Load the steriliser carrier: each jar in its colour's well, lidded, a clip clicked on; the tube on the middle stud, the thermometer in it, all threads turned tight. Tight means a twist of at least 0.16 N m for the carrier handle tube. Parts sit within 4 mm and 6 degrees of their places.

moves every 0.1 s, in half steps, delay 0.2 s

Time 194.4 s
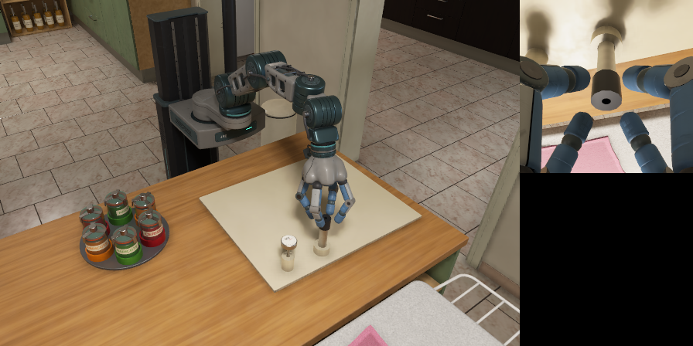C536 R539680452508596474588481457047t500467658i533500658m500533658r467500658e503618535

R500506500t500504499i494500498m500493498r506500498
Rt500505497i490500495m500489494r511500494
Rt500509494i484500491m500483490r517500490
Rt500510495i483500492m500483491r517500491
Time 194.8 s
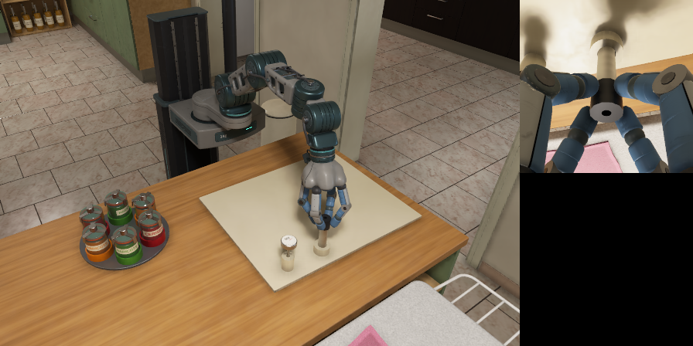C536 R539683452508596474588480456028t500477658i523500658m500523658r477500658e503618535

Ri484500492
R500492500
R500480500
R496456498
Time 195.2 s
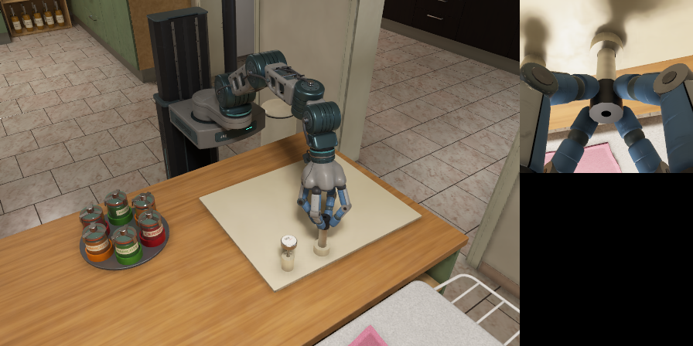C536 R539683453508596474588481456025t500478656i522500657m500522657r478500657e503618535

R487432501500502500500
R463422504
R430428507500500500500
R402444509
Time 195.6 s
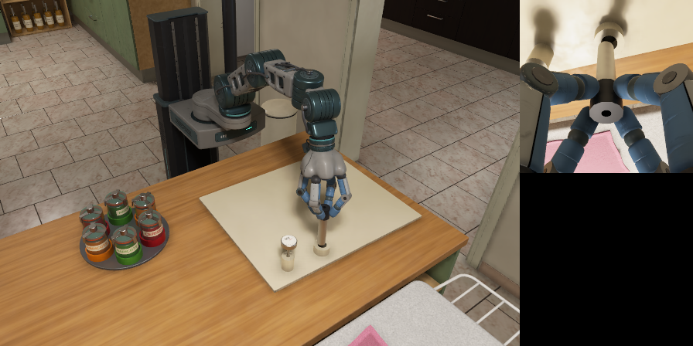C536 R537673453508596474588481456025t500478656i522500657m500522657r478500657e502617535

R391462512
R388476512
R386482513e444462528
R384486513500502500500
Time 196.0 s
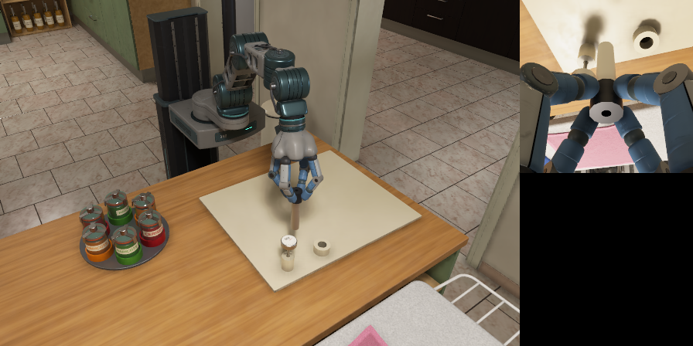C536 R517663455508596473588480456025t500478656i522500657m500522657r478500657e491607540

R385488514500504500500
R385490514501504501500
R384490510503504500500
R385490511503504500500
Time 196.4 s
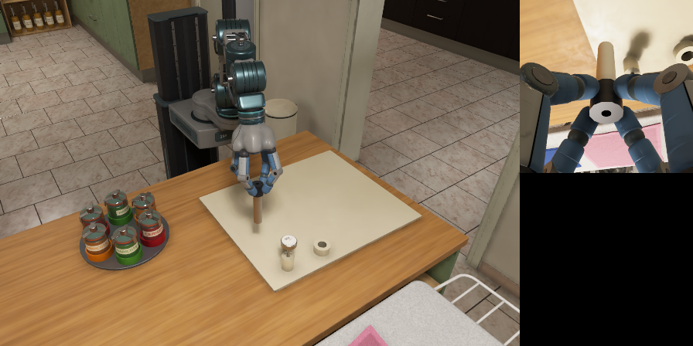C536 R493660457508596473587480455025t500478656i522500657m500522657r478500657e480599546

R385490511500506500500
R385490514500506500500
R386490513501506501500
R385490511501506501500
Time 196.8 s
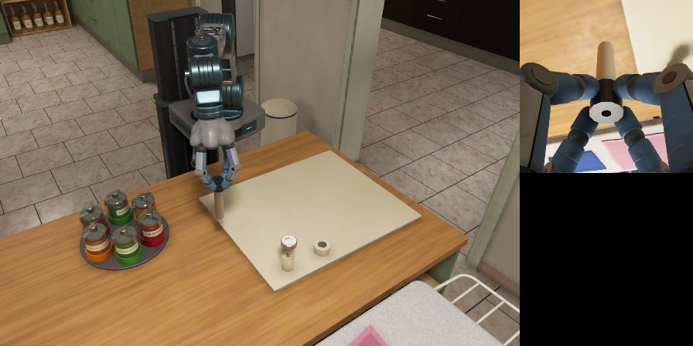C536 R470658460507596473585480452025t500478656i522500657m500522657r478500657e469596549

R385492511500506500500
R385490514500506500500
R384490513500506500500
R385492511501506499500
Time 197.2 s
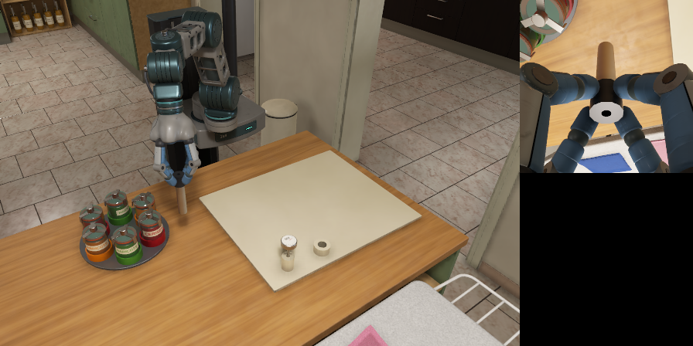C536 R449657462506596473584481449025t500478656i522500657m500522657r478500657e458595550

R385494511501506499500
R388506512500506500500i484499492r515499493
R395526513
R416556510500500500500
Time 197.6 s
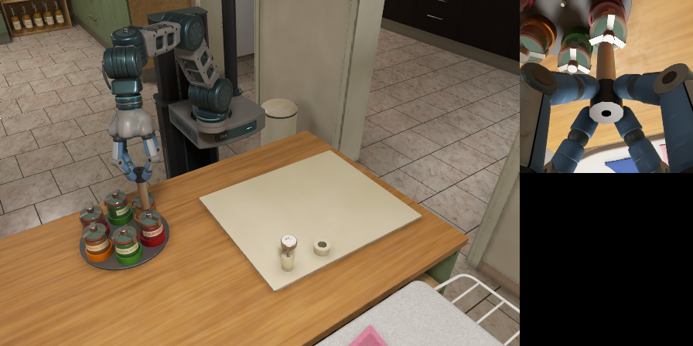C536 R421655465505596473581481445025t500478656i522500657m500522657r478500657e445596548

R443580506500494500500
R473584503
R493570501499496501500
R501544501i484499492r515499493
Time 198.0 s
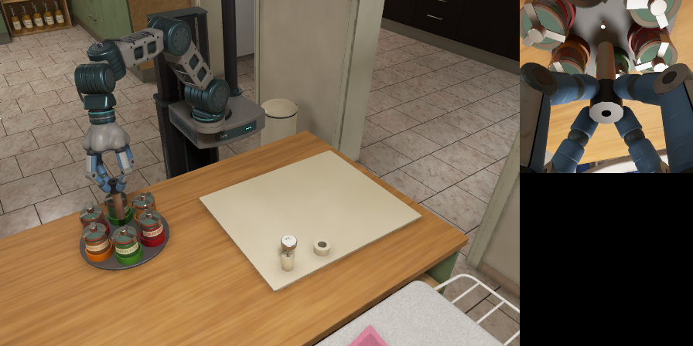C536 R406668466506596473582480446025t500478656i522500657m500522657r478500657e436599546

Ri483499492r515499493
R501502501i483499491r515499492
Ri483499491r515499492
Ri483499491r515499492
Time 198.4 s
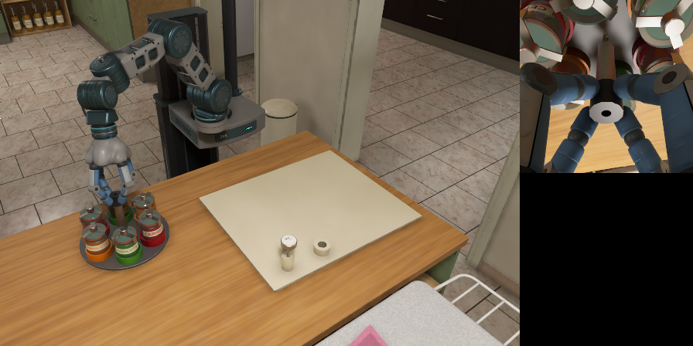C536 R406676467506596473582480447025t500478656i522500657m500522657r478500657e436600545

R501500499501500501500i484499492m500485493r515499493
R500498497506500500500i484499492r515499493
R499500493511500500500i484499491r515499493
R497506494i484499491r515499493
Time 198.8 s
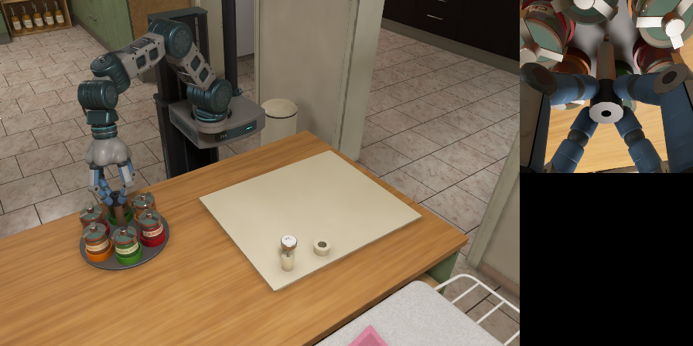C536 R406676467505596474582481447025t500478656i522500657m500522657r478500656e436600545

R499512499i484499491r515499493
R501512501i484499492r515498493
R501512501i484498492r515498493
R500514500i484498492r515498493
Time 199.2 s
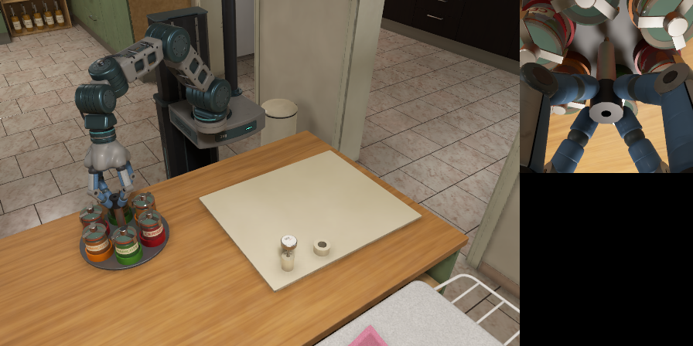C536 R405678466505597478582484446025t500478656i522500656m500522657r478500656e435602542

R499514501i484498492r515498493
R500510503i484498492r515498493
R501508501i484498492r515498493
Ri484498492r515498493
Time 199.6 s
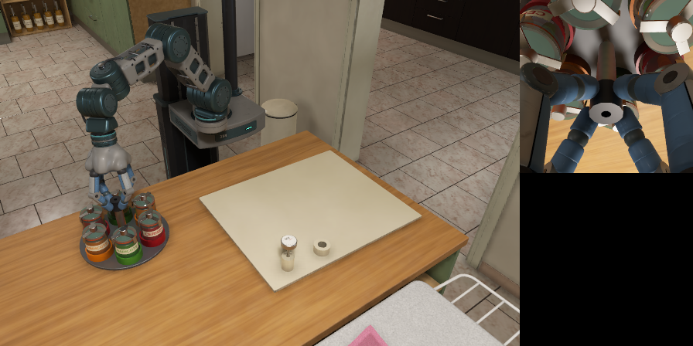C536 R405680466505597478582483446025t500478656i522500656m500522657r478500656e435602542

Ri484498492r515498493
Ri484498492r515498493
R500502500i484498492r515498493
R500494500i484498492r515498493
R500490500i484498492r515498493
Ri484498492r515498493
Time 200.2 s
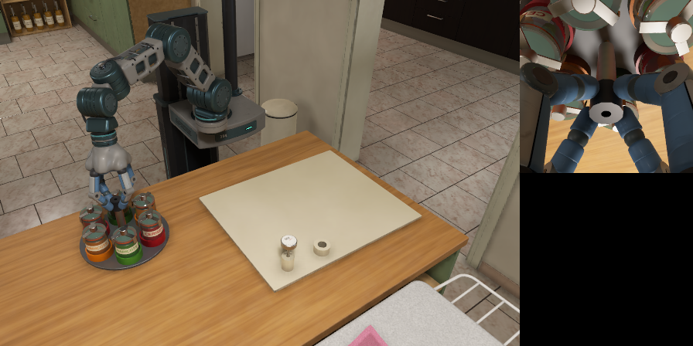C536 R405680466505597478582484446025t500478656i522500656m500522657r478500656e435602542

R500496503i484498492r515498493
R499502501i484498492r515498493
R499506501i484498492r515498493
R501510501i484498492r515498493
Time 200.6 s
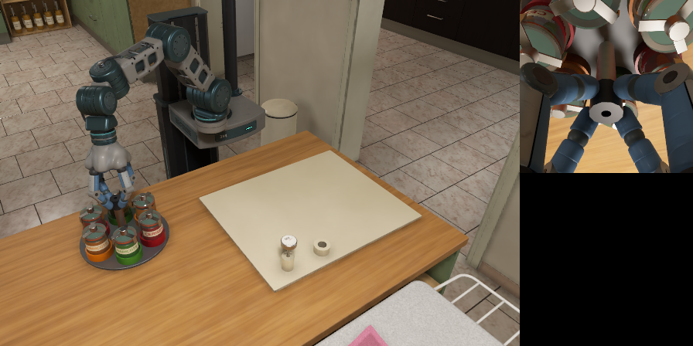C536 R405679466505597478582484446025t500478656i522500656m500522657r478500656e435602542

R501510501i484498492r515498493
Ri484498492r515498493
R500500500i484498492r515498493
Ri484498492m500484492r515498493
